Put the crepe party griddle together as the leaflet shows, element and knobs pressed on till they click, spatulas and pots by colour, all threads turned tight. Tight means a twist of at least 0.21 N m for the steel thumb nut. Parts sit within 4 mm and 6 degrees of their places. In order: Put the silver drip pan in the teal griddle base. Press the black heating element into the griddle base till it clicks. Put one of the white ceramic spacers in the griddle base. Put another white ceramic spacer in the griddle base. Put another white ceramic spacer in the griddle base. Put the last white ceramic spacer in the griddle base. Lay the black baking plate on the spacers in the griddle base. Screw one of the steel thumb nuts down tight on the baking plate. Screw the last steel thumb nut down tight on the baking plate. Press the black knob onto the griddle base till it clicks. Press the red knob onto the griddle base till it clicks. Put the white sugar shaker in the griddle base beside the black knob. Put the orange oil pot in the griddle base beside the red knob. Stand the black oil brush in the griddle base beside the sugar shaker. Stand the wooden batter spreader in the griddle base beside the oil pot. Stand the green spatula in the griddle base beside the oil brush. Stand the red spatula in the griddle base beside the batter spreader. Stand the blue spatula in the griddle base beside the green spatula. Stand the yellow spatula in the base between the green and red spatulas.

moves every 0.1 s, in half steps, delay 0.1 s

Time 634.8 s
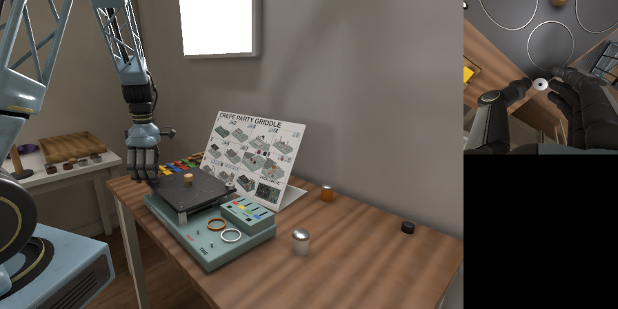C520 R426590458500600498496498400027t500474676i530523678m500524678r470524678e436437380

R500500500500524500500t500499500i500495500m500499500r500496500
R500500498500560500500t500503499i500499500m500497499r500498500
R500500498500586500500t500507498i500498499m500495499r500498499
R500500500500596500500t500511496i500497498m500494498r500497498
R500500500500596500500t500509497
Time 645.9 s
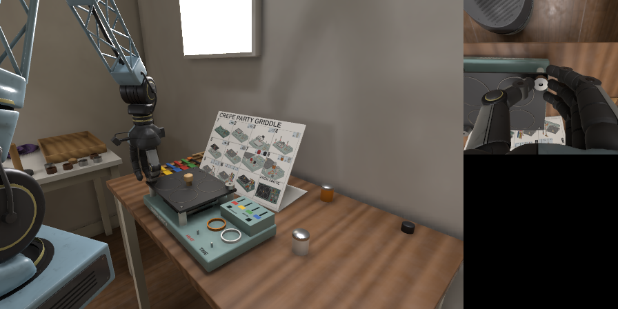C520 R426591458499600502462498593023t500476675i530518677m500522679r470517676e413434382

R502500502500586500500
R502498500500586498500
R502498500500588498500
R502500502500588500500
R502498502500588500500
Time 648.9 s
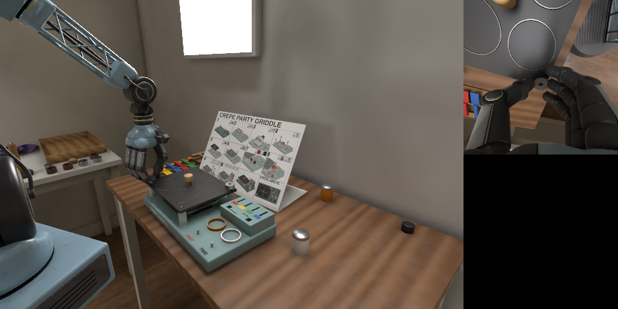C520 R427591458498600498440498420024t500475676i530517677m500523679r470516676e361450397

R498498502500480500500
R500500502500454500500t500499500i500502500m500501500r500502500
R498500500500424500500t500499500i500502500m500501500r500502500
R496500500500404500500t500495499i500505500m500504499r500505500
R498498498500398500500t500490500i500510501m500509499r500511501
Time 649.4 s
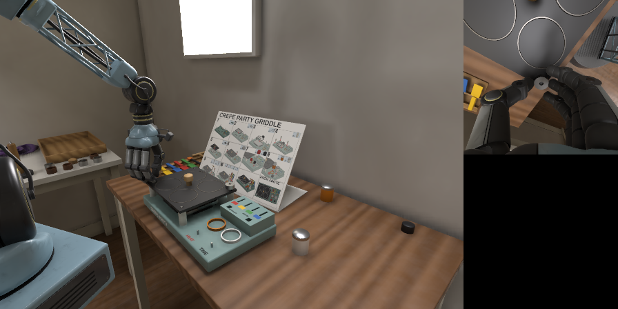C520 R426591458499600498480498402028t500474676i530519677m500525679r470518676e368446395

R498500496500398500500t500492500i500510501r500512501
R498500496500398500500t500496500i500508501m500504499r500509501
R500500494500398500500t500499500r500505501
R500498494500400500500
R500498496500402502500m500499500
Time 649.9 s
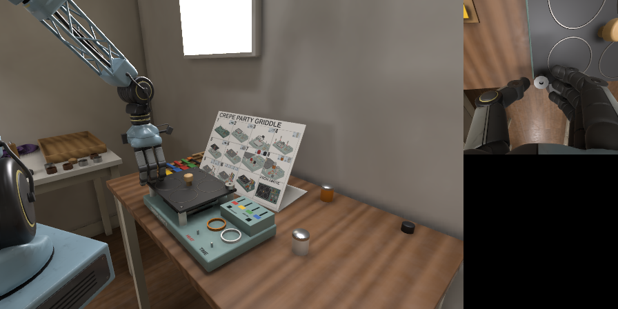C520 R426591457502600499576498435042t500467676i530530678m500532678r470530678e381439389

R502500496500404502500
R504500494500406500500r500501500
R504500496500406500500
R506500496500408500500
R508500498500410500500
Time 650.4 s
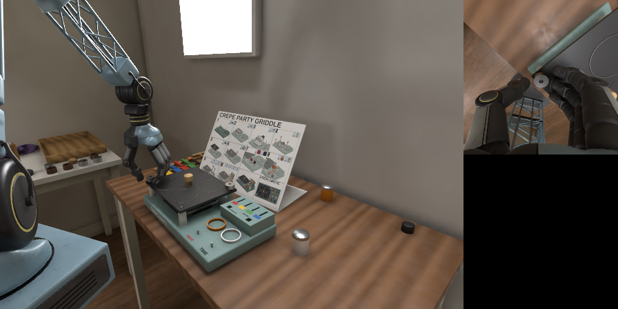C520 R427591456502600500598497519041t500467676i530530678m500531678r470531678e393436386

R506498498500410502500e528494493
R506500500498410502500
R506500502500412500500
R508500504500412500500
R508498504500414500500
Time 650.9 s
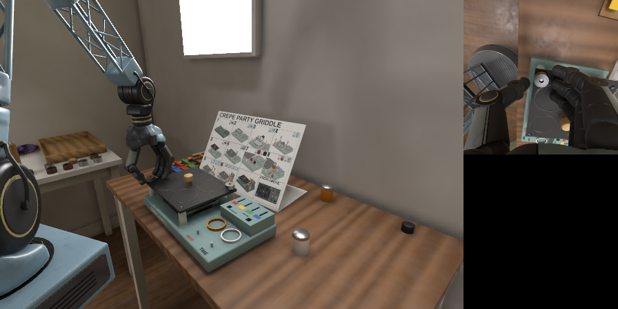C520 R428591456501600502551498586041t500467676i530530678m500531678r470531678e401434384

R506500506500414500500
R502500506500412502500
R502500506500410502500
R502500508500410500500
R498500508500410500500
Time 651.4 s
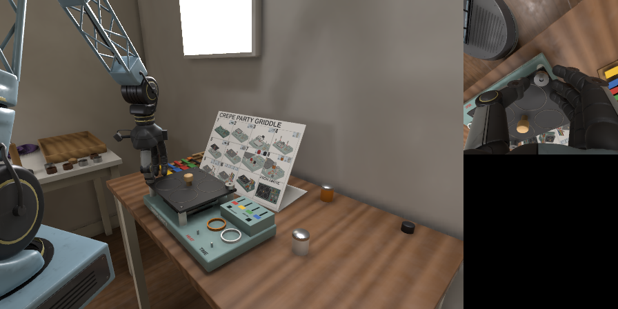C520 R429591458500600502478498598041t500467676i530530678m500531678r470531678e409434384

R496500506500410500500
R498500506500410500500
R496500506500410500500
R494500506500410500500
R494500504500408502500e518502502
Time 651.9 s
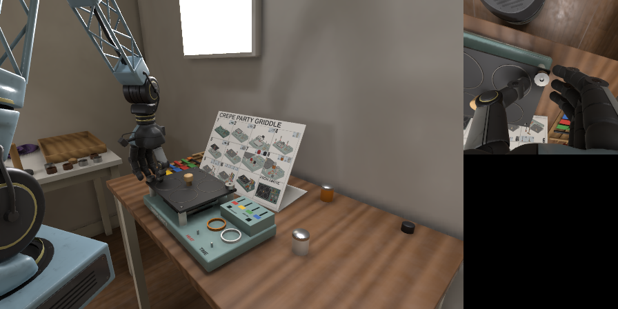C520 R428591460499600501408498540041t500467676i530530678m500531678r470531678e416435384

R492500502498406502500
R492500500500406500500
R494500500500406500500
R492498498500404500500
R492500498500404500500
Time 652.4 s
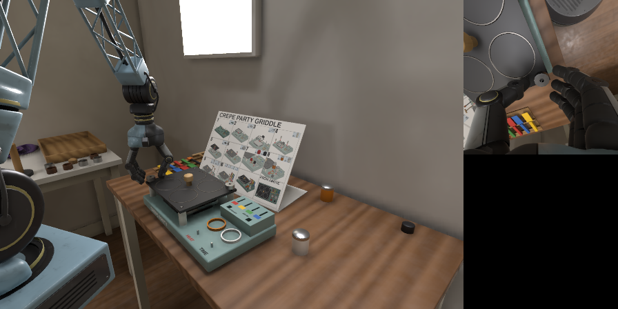C520 R426591460498600499408498461041t500467676i530530678m500531678r470531678e422435384

R494500496500404500500
R494500494500402502500
R494500494500410502500
R496500494500424500500
R498500496500450500500
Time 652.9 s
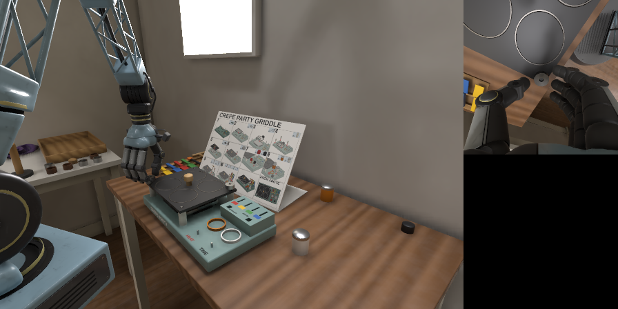C520 R424591459499600498471498404041t500467676i530530678m500531678r470531678e428436382

R500500498500478500500
hold
hold
R500500500500504500500t500502500i500499500m500499500r500498500
R500500500500506500500t500505500i500495500m500495500r500495500
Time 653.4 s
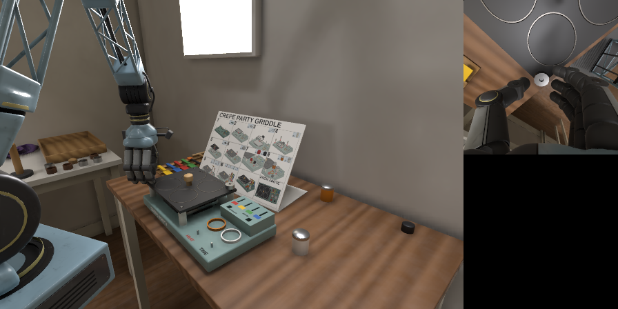C520 R424591458500600498487498401041t500467676i530530678m500531678r470531678e429436382

R500500500500508500500t500509500i500492500m500492500r500491500e508502500
R500500502500512500500t500511500i500489500m500489500r500489500e512502498
R502500502500526500500t500511500i500489500m500489500r500488500
R502500504500546500500t500505500i500498500m500497500r500498500
R502500506500570500500t500504498i500500499m500499499r500500499
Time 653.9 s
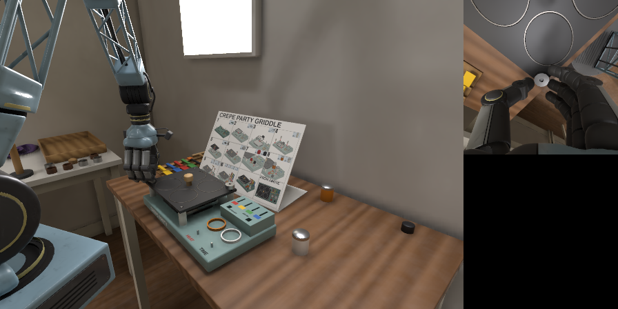C520 R424591459499600498465498406021t500478676i530518678m500522679r470518678e429436382

R506500506500588500500t500512495i500497498m500494497r500497498
R508500504500594500500t500520490i500491496m500488495r500491496
R508498502500596500500t500520490r500490496
R508498500500598500500t500521490i500491497m500484495r500491497
R508496498500598498500t500520491i500492498
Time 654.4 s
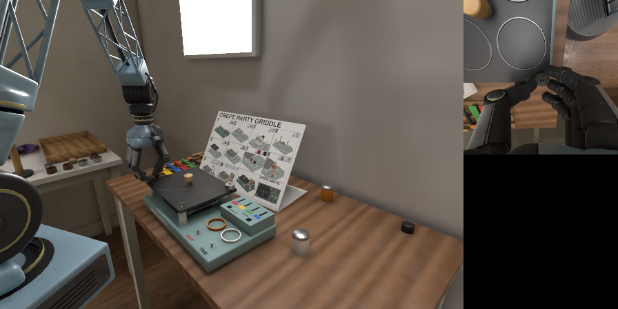C520 R426591461498600499409497458018t500481674i530516676m500522678r470511674e424436384

R506496498500596498500
R506498496500594500500m500483495
R506498494500594500500i500492497r500499500
R504496494500594498500t500520491
R502498494500594498500
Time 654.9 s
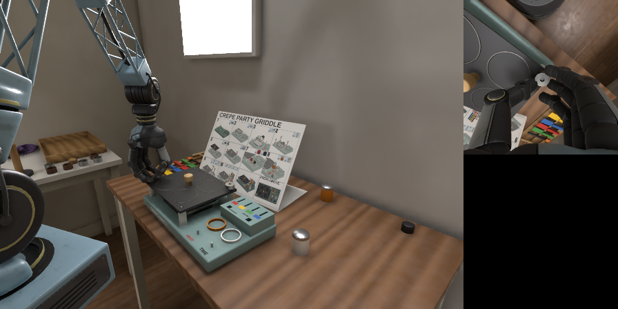C520 R428591460498600501411497545017t500482674i530515676m500522678r470507673e417435384

R502498494500592498500e466496499
R502498494500592500500
R500498494500590500500
R498498494500590500500
R498498494498590498500
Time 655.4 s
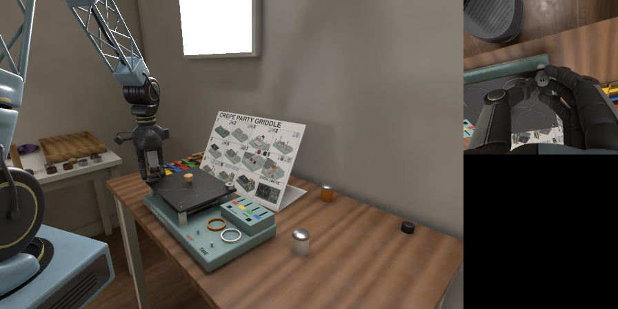C520 R429591458499600503477497597017t500481674i530515676m500522678r470507673e410434383

R496498494498590498500
R496498496500588500500i500492497m500482494r500499500
R496498496500588500500
R494498496500590500500
R494498498500590500500e462502505
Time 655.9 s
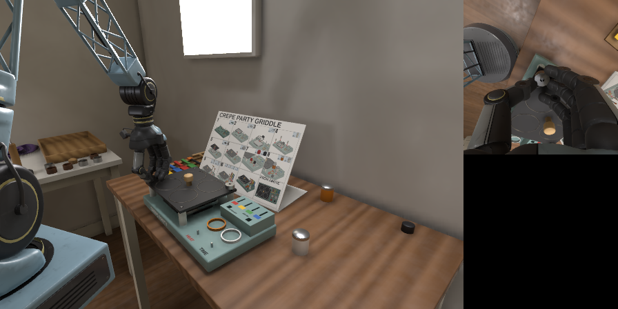C520 R428591456501600502557498582017t500481674i530514676m500522678r470506673e403434384

R494496500500590500500
R494496500498590500500
R494498502500590500500
R494498502500590498500
R494496504500590498500
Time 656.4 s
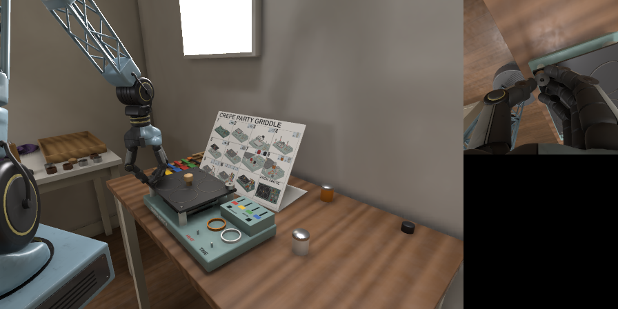C520 R426591455502600500599498511017t500481674i530514676m500522678r470506673e393435386

R494498504500592500500
R496498506500590500500
R498496506500582500500
R498496506500576500500
R500498504502574500500
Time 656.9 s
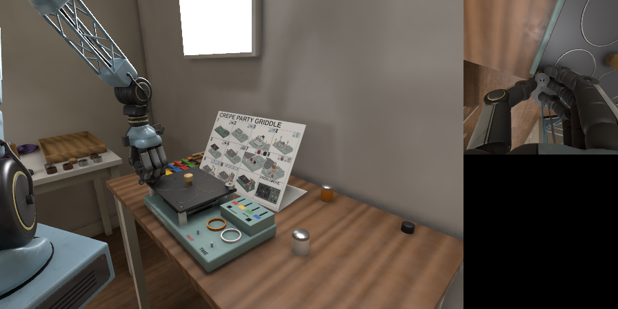C520 R424591456501600498576498435017t500481674i530514676m500522678r470506673e384438389

R500498506502574500500
R500496506500574500500
R502496506500574500500e458518513
R502496504500574498500e446524515
R502496504500574498500
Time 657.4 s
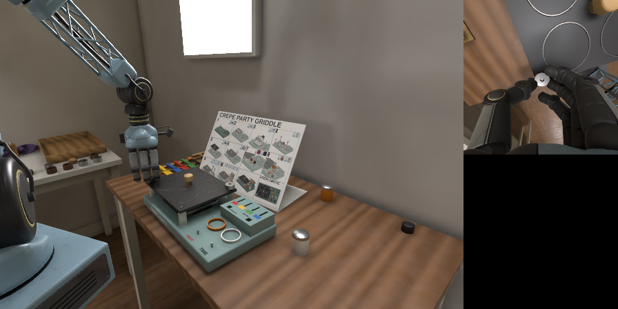C520 R424592458500600498516498401017t500481674i530514676m500522678r470506673e373443393

R504496504500574500500
R504496504500574500500
R504496504500574498500
R504496502500566498500t500520492i500491497m500481493e442534517
R504496500502548500500e436542518
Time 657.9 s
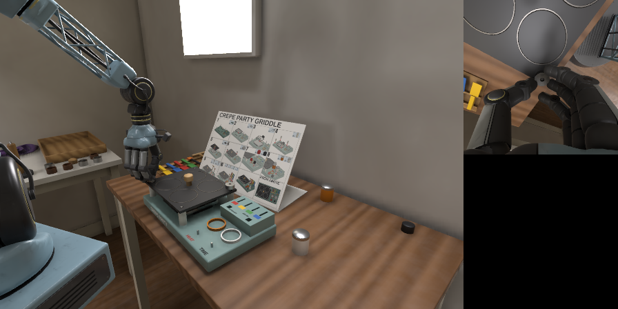C520 R425592460499600498449498414017t500481674i530514676m500522678r470506673e361450398

R502496500502530500500e450534515
hold
hold
hold
R506496492498504500500t500513495i500495498m500488496e490506502
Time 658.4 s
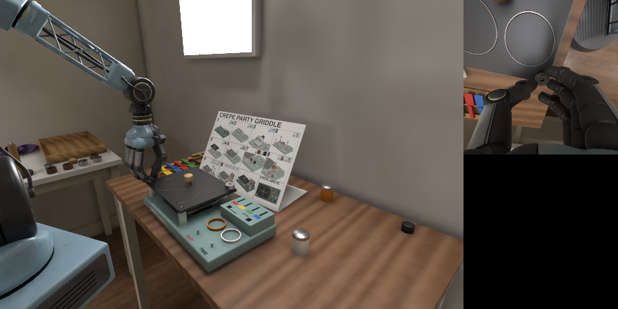C520 R425592460498600499434498424017t500481675i530514676m500522678r470506673e355455400

R512496486t500502499i500499500m500498499e484512506
R510496488500490498500t500500499i500501500m500501500r500501500e484512504
R506498490500468498500t500500499e496500498
R502500492500440500500t500501499i500502500m500500499r500502500e520482488
R498500494498414500500t500501499i500502500m500500499r500502500e540468481
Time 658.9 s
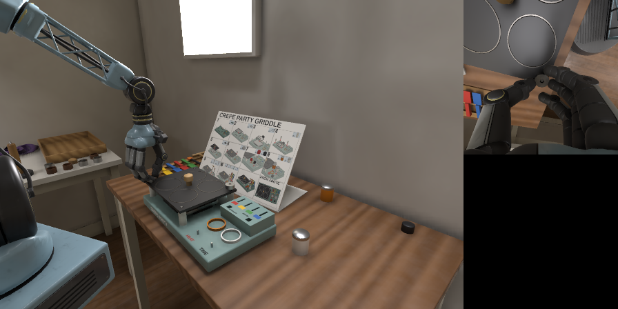C520 R426591459499600499447498415023t500478676i530515676m500524679r470507673e354455400

R496500494498402500500t500498499i500505500m500503499r500505500
R492500494500400500500t500494500i500510501m500506500r500514503
R492500492500400500500t500489500i500513502m500510500r500519504
R494500490500400500500t500489500i500511501m500506500r500518504
R500500492500402500500t500494500i500507501m500502500
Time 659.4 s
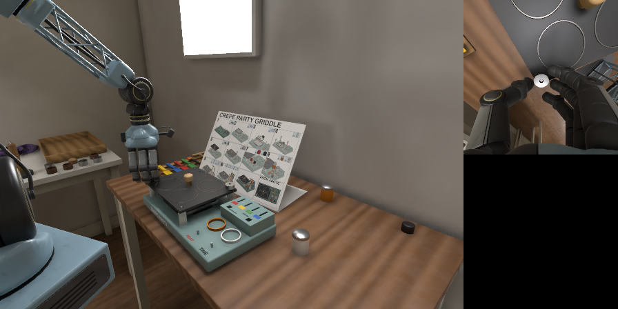C520 R425591457501600498534498406038t500470676i530525677m500532678r470521676e368445393

R504498492500402500500i500504500m500498500r500506501
R506498494500402502500r500503501e548478483
R506500494500406502500
R506500496500418500500
R506500498500438500500r500501500
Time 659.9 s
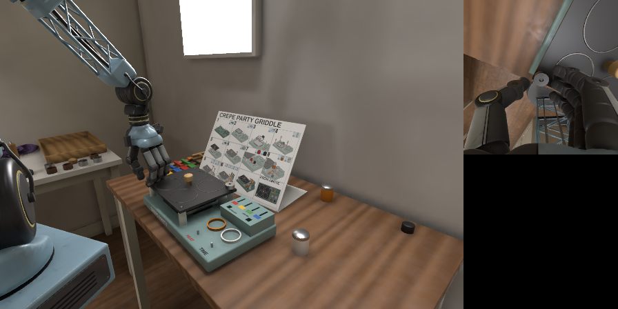C520 R426591456502600499595498469042t500466676i530531678m500531678r470530678e381439388

R502500498500466500500
R500500500500488500500
hold
hold
R500500500500504500500t500501500i500499500m500498500r500498500
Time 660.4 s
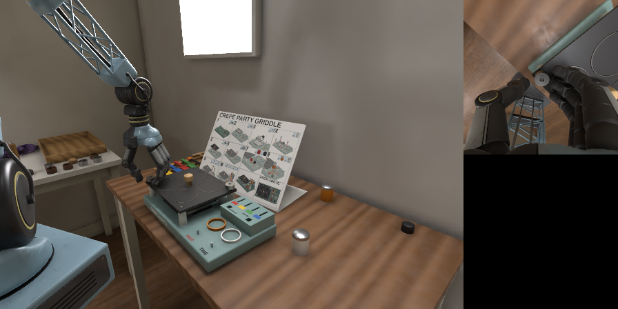C520 R426591455502600500600498492042t500466676i530531678m500531678r470531678e384438388

R500498500500506500500t500505500i500496500m500495500r500495500
R500498500500508500500t500508500i500492500m500492500r500491500
R500500500500512500500t500511500i500489500m500489500r500489500
R498500502500528500500t500511500i500489500m500488500r500488500
R496500502500544500500t500511500i500490500m500494500r500495500
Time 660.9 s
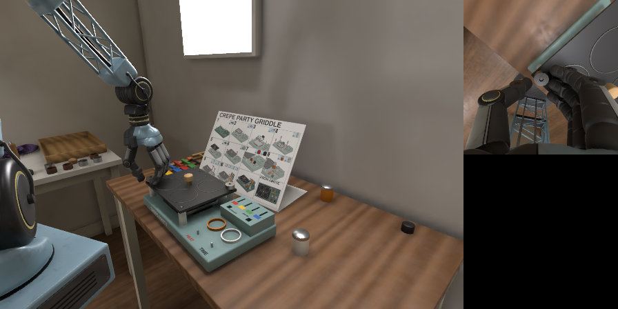C520 R426591455502600500598498483026t500474676i530522678m500523678r470522678e382438388

R494500502500558500500t500499500i500496500m500500499r500495500
R494500504500568500500t500501500i500499500m500497499r500499500
R496500506500574500500t500508496i500498498m500491497r500495498
R496500506500574500500t500519492i500493497m500486496r500491496
R496500506500574500500t500525488i500489495m500483494r500487495e454522517
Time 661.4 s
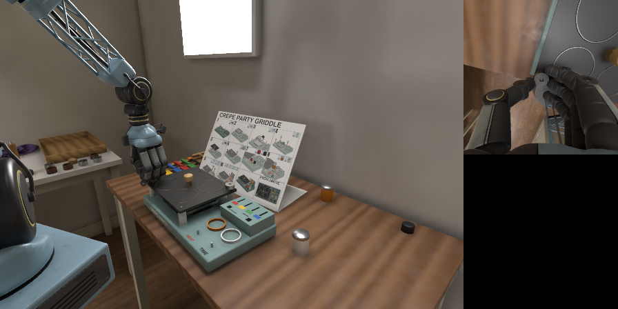C520 R425591456501600498571498430020t500479675i530516677m500522679r470515677e373442391

R498500508500574498500t500523490i500490497m500482494
R502498508500574498500m500482494
R504498506500574500500t500520491i500490496r500498499
R504498506500574500500m500481493
R504498504500574500500
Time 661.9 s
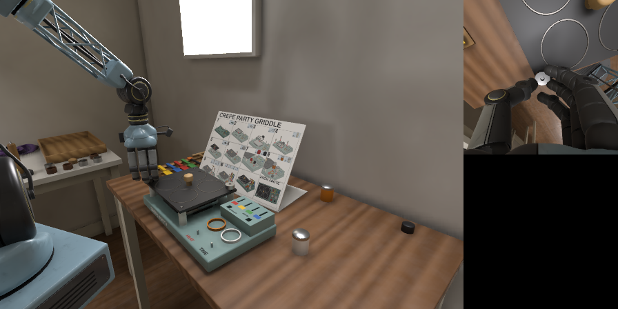C520 R424591458500600497510498401015t500482674i530514677m500521679r470504673e361449396

R506498504502576500500
R506498502500572498500
R506498500500554498500
R504500500500536500500
R502500498500528502500
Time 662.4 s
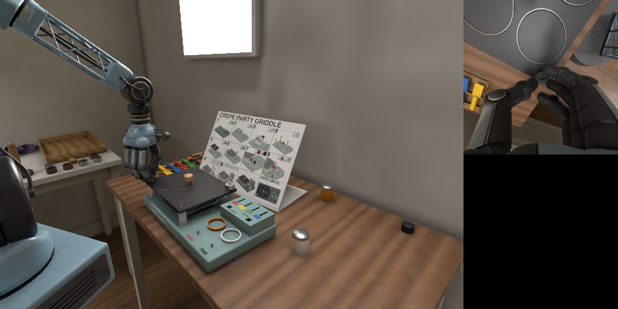C520 R425591460499600499453498412015t500483674i530512676m500521679r470503673e354455399

R502502498500526500500
R500502498498524500500t500517493i500494498m500479492
R500502498498522500500
R500504498498514500500t500513495i500497499r500502501
Rt500513495i500496499m500482494r500500501
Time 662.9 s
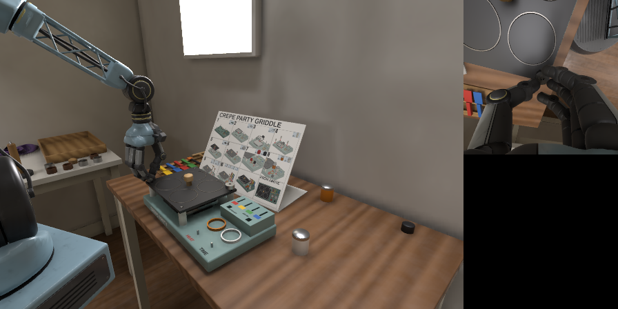C520 R425590460499600499435499424010t500488672i530509675m500522679r470503673e351457400

hold
Rt500514494i500495498m500481494r500498500
R500508496500502502500t500511495i500496498m500485495
R506508492500504502500t500504499i500499500m500495499r500500499
R512508486t500499500i500501500m500500499r500502500
R510508486498488500500m500501500e506500506
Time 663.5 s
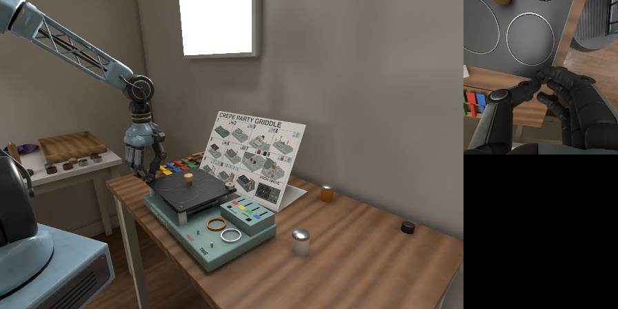C520 R425590460499600500434499425011t500489672i530509675m500523680r470503673e351457400

R506508488498468500500t500498500i500502500r500503501
R500510492496440500500i500502500m500500499
R496510494496414500500t500496501i500504500m500502499r500504500
R492510494498402500500t500489503i500510501m500504499r500512502
R490510492498398502500t500480504i500515502m500506498r500519503
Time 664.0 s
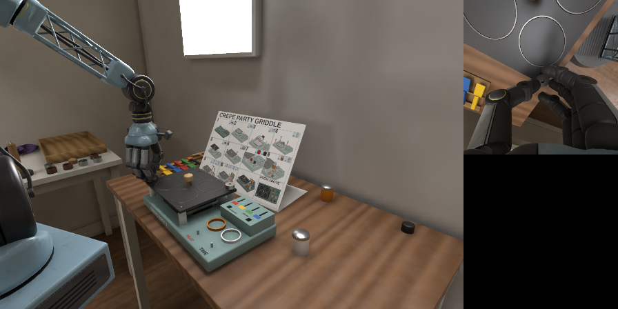C520 R426590459500600499487499401018t500486671i530514675m500527679r470509674e360450397

R490510490498398502500t500473505i500516502m500508498r500521503
R494508490498398500500t500473505i500512502m500504500r500515503
R500500490500400500500t500488502m500501500r500509501
R502498492500400500500t500501501m500498501r500504501e551474479
R506500494500400502500t500507500i500502500m500498500e548478483
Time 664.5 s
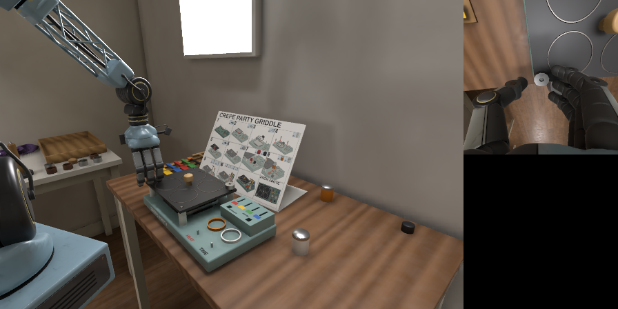C520 R425591456502600499573498432049t500460676i530530678m500532678r470530678e374442391

R506500494500404502500
R506498496500420500500r500501500
R506500496500438500500
R502500498500466500500
R502500500500490500500
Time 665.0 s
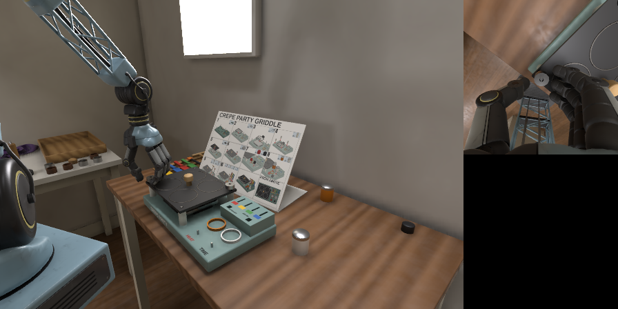C520 R426591455502600500600498491042t500466676i530531678m500531678r470531678e384438388

hold
hold
R500500500500502500500t500503500i500499500m500498500r500499500
R500500500500504500500t500506500i500495500m500494500r500495500
R500500500500508500500t500509500i500492500m500491500r500492500
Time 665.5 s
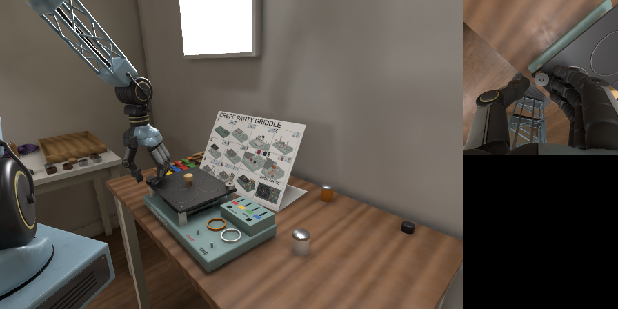C520 R426591455502600500600498490040t500468676i530531678m500531678r470531678e383438388

R500500500500514500500t500511500i500489500m500489500r500489500
R498500502500528500500t500512500i500488500m500488500r500488500
R496500502500544500500t500503499i500499500m500498499r500499500
R494500502500558500500t500508496i500499498m500495497r500499498
R494500504500568500500t500517492i500496497m500490495r500496497
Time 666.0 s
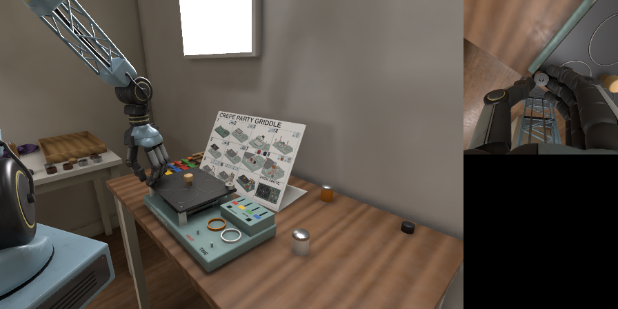C520 R425591456502600499591498458021t500478676i530520678m500522678r470520678e379439389

R496500506500574500500t500522489i500491496m500486495r500491496
R498500506500574500500t500519491
R500498508500574500500t500519491i500492498m500483494r500493498
R504498508500574498500t500518492i500491497e454524517
R506498508502576498500m500485495e452526517
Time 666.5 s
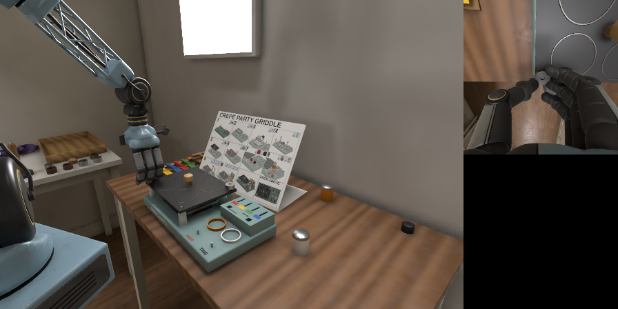C520 R423591457500600498550498413012t500485673i530517676m500520677r470511674e368445393

R506498508502572498500t500516493
R502500498500484500500i500490497
hold
hold
Ri500488495
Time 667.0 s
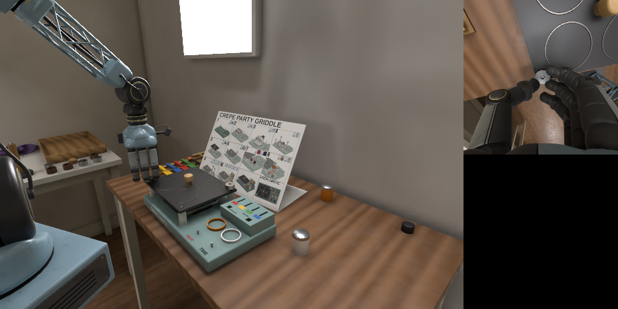C520 R423591457500600498538498407009t500486673i530518677m500518677r470509673e367445393

Rt500514494
Rt500510496i500491497m500491497
Rt500503499i500498499m500497499
R504498500t500499500i500501500m500501500
R504496500r500501500
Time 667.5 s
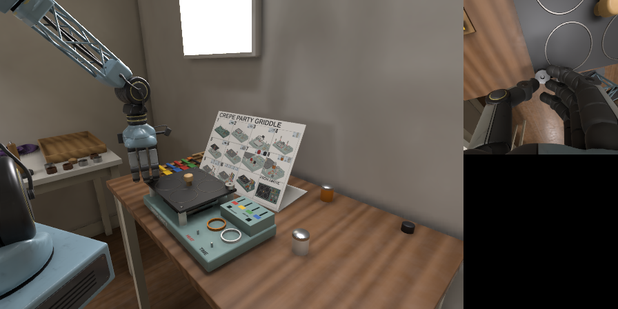C520 R423591457500600498537498407011t500485673i530519677m500519678r470509673e367445393

R504492500i500501500r500502500
R504484500t500500499i500501500m500501499
R504474500t500497499i500503500m500503499r500504500
R512464496t500490501i500508501m500507500r500511502
R520462494t500487503i500509501m500508501r500514504
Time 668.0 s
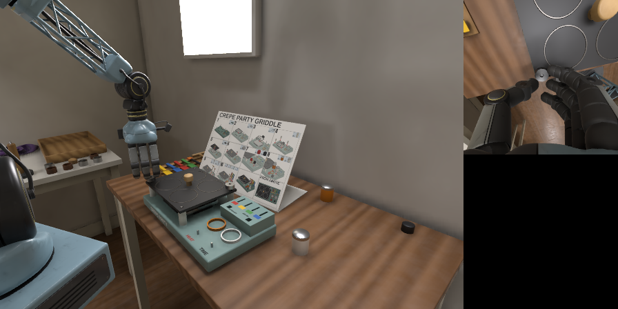C520 R425584457501600498537498407021t500480673i530524677m500524677r470516674e368443389

R516476496t500488503r500513504
R504492500r500509503
Rt500495501m500502500r500505501
hold
R502500498t500497500i500501501m500502500r500503501
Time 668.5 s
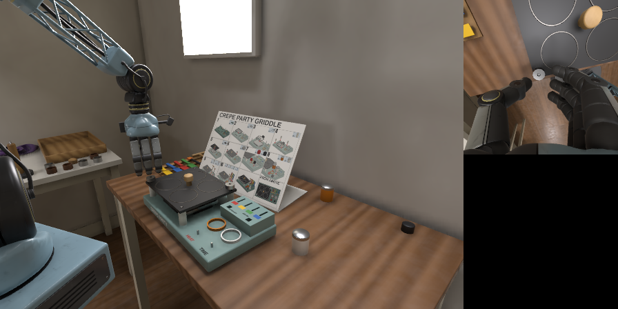C520 R426582457501600498537498407036t500470676i530529678m500529678r470528678e369441387

Rt500488504i500514503m500511503r500518504
Rt500468507i500541505m500531506r500542505
Rt500449503i500574492m500550502r500570494
Rt500451498i500579478m500550497r500578477
Ri500556476m500534494r500556475
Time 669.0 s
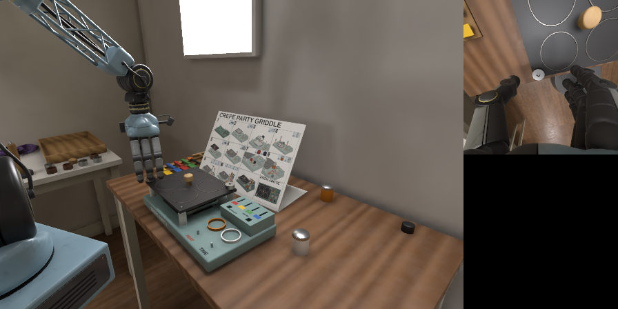C520 R426582456501600498537498407123t500428682i530595676m500574683r470593677e369441387

Rt500482495
Rt500489496i500511491m500506498r500512490
hold
R500492500t500498499m500498500
R502466500t500503499m500494500
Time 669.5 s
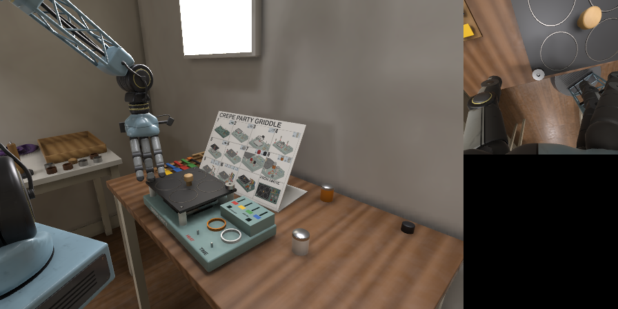C520 R426582456501600498537498407152t500409676i530624657m500590678r470624657e369441387

R512438498t500508500m500491500r500501500
R544426491500496500500t500510500m500490500
R576434484498488500500t500511500m500490500
R599460478498478502500t500509500m500489500
R607482476500470502500t500507499m500489499
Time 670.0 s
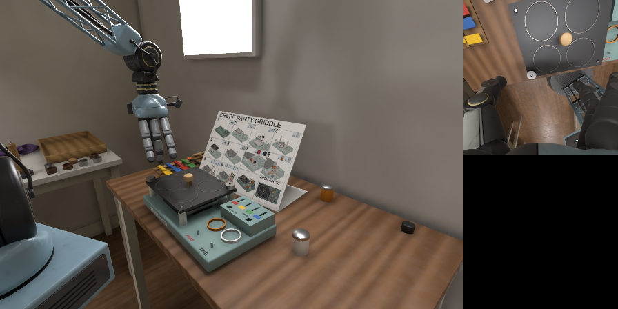C520 R441566453500600498546498411129t500422677i530625657m500574679r470625657e378435379

R605496476500466500500t500506499m500489499e550500521
R601498478498464500500t500506500m500489500e537508531
R594500480498464500500t500507500m500490500e539508531
R594500480500462500500t500508500m500489501e547504525
R595500478500460500500t500509500m500488500
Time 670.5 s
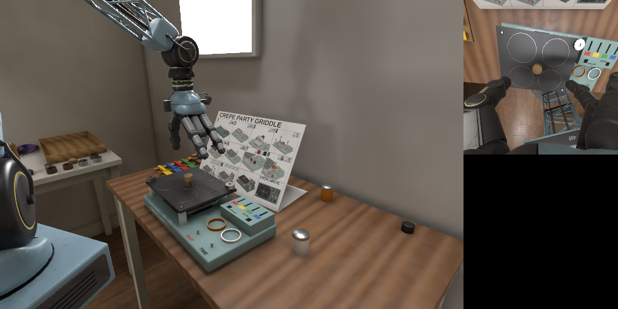C520 R468565447500600497573498432104t500431676i530625657m500558678r470625657e392436386

R592500480500456498500t500509500m500488500
R592500480500456498500t500509500m500495500
R593498478498454500500t500509500m500496500
R595500478498452500500t500509500m500497500
R596502480500448500500t500509500
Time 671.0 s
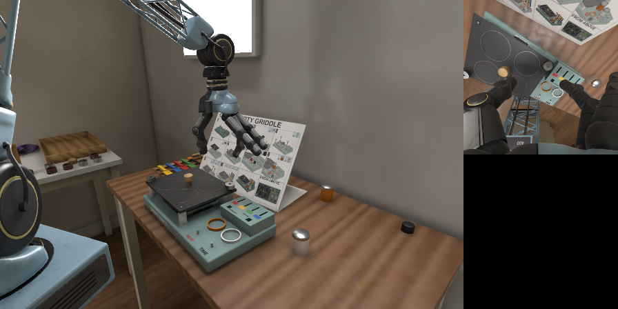C520 R493565442501600496595498470082t500442676i530625657m500548678r470625657e408438391

R599500478500446500500t500509500
R601498476500444498500t500502499i500499501m500492499
R603500476500442498500i500500499m500499500e564516513
R603500476498440498500t500502500i500500499
R603500478498440498500t500504500i500501499
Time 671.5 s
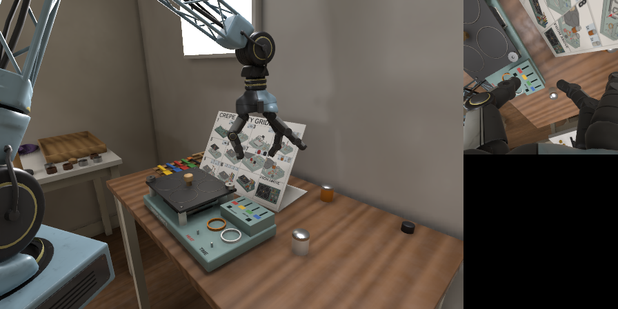C520 R521565436503600497597498523073t500448676i530624657m500544678r470625657e426442395

R601500476500440498500
R601500476500440498500
R601500476500440498500
R601500476500440498500
R601500476500440498500
